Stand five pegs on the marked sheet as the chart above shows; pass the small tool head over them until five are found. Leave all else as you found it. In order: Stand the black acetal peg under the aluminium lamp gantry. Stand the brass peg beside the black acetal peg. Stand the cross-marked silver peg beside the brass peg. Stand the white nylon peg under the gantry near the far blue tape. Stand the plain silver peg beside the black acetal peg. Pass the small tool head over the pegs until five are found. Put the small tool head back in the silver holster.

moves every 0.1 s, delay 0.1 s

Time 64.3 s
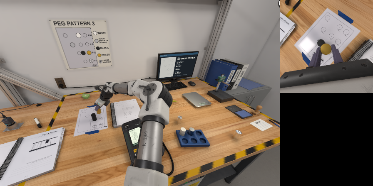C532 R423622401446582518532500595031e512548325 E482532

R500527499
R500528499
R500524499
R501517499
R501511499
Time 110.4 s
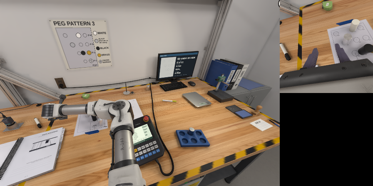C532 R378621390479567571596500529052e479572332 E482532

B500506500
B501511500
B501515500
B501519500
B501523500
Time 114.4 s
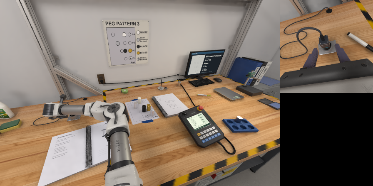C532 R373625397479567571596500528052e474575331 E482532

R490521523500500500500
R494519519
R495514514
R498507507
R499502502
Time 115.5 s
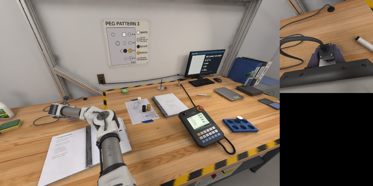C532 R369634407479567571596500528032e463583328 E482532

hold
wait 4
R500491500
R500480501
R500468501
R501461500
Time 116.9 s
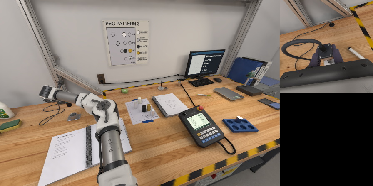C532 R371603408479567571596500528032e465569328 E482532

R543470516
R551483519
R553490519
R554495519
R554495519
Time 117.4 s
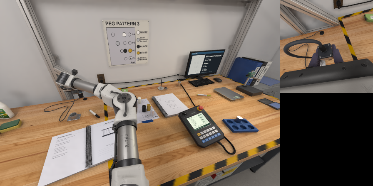C532 R392592415479567571596500528032e483562331 E482532

R554495519
R554495519
R554496519
R554496519e536498494
R554496519
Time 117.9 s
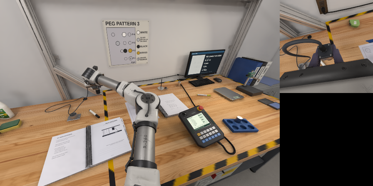C532 R423590426479567571596500528032e505562330 E482532

R554496519
R554496519
R554496520
R554495520501500500500
R554495519
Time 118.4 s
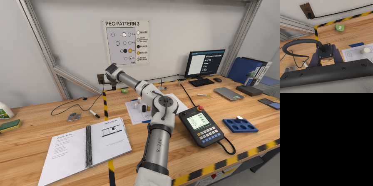C532 R451588436479568571596500528032e520563327 E482532

R554496519
R554496519
R555496519
R555496516
R553496508
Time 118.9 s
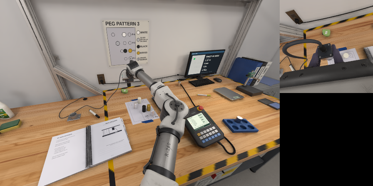C532 R476586444479567571596500528032e529566324 E482532

R550496498501501500500
R542496486
R534497477
R526498470
R522499466
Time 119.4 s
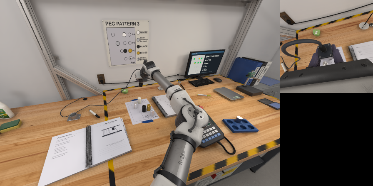C532 R501585440480567572596499527032e542567316 E482532

R519499464
R518499463
R517498463
R516498465
R513499472
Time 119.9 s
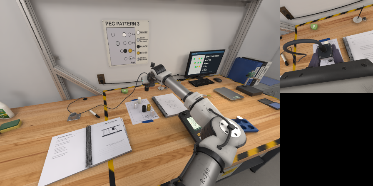C532 R511585421480567572596499527032e559567301 E482532

R509500481
R504500490
hold
R499500500500500501500
hold
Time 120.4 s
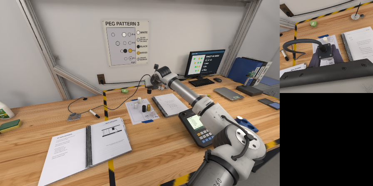C532 R514585414480567571596499528032e565567294 E482532

R500499500
hold
hold
R499500499
R491502498
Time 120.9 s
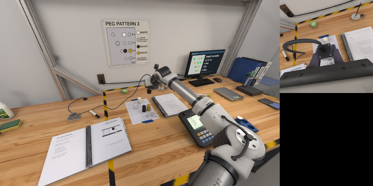C532 R514585415479567571596500528032e565568294 E482532

R481505496
R468508494
R459510492
R451512490
R447513489
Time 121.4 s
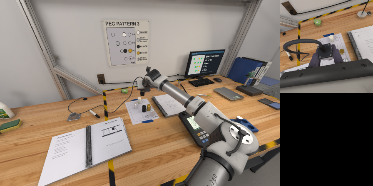C532 R500589412480567572596500527032e563567296 E482532

R445515489
R445515489
R445514489499499500500
R445514489
R445514489
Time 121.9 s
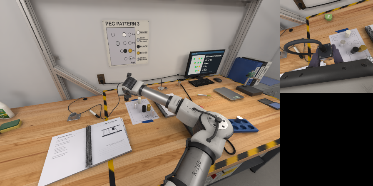C532 R471596407479567571596500528032e555566306 E482532

R445515489
R445514489
R445514489
R446514489e461502523
R446515489e460502521
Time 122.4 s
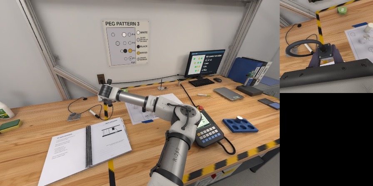C532 R446603402479567571596500528032e539568319 E482532

R446515489
R445514488
R445514489
R445515489
R446515489
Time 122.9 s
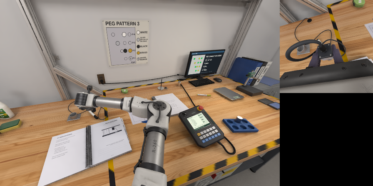C532 R414611396479567571596500528032e516571329 E482532

R446515489500500500500
R446514494
R446515500e444507502
R450514509500500500500
R455511517
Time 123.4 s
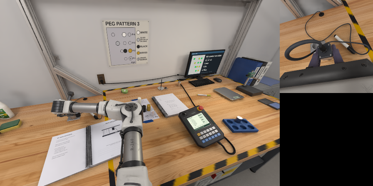C532 R386619394480567571596500528032e490576333 E482532

R463510524
R470508527
R479505524
R487503518
R495501510
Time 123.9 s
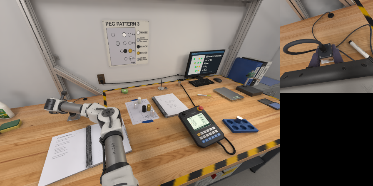C532 R370623405479567571596500528032e467580329 E482532

hold
hold
hold
R500499500500500499500
hold
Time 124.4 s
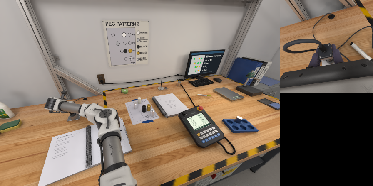C532 R369623407479567571596500528032e464581328 E482532

R500503500
R500511500
R500518500
R500520500
R500519500
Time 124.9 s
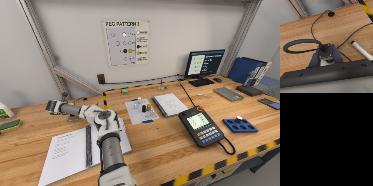C532 R369627407480567571596500528032e463583328 E482532

R500515500
R501509500
hold
hold
hold
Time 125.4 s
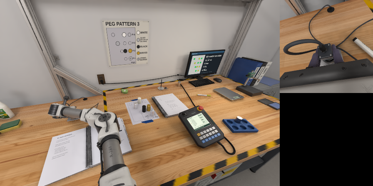C532 R369634407480567571596500528032e463586328 E482532

hold
R500500500500500500520
hold
hold
hold
hold
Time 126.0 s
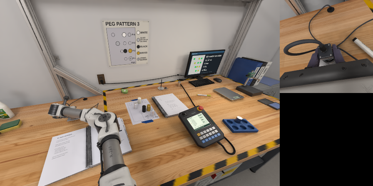C532 R369634407480567571596500528043e463586328 E482532

hold
R500499499
R501495494
R504489487
R507481478
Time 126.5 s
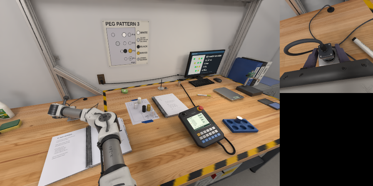C532 R369633406480567571596500528052e464585328 E482532

R508474471
R510469466
R511467463
R511469466
R509473470
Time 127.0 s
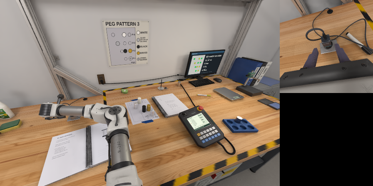C532 R374620391480567571596500528052e475578331 E482532

R506481478e509484500
R504487485e505490500
R502494493e502496500
Re501498500
hold
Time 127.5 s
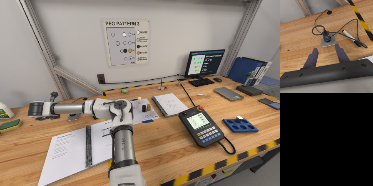C532 R377611381480567571596499528052e479571332 E482532

R500500500500500501500
hold
R500500500500500500500
hold
hold
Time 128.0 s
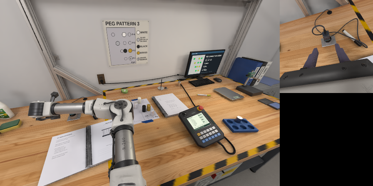C532 R377611381479567571596500528052e479571332 E482532

hold
hold
hold
hold
hold
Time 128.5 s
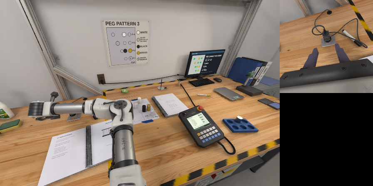C532 R377611381479567571596500528052e479571332 E482532

hold
hold
hold
hold
hold
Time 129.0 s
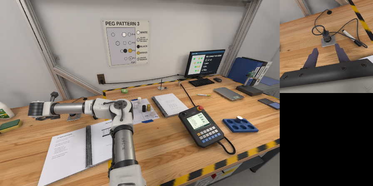C532 R377611381479567571596500528052e479571332 E482532

done
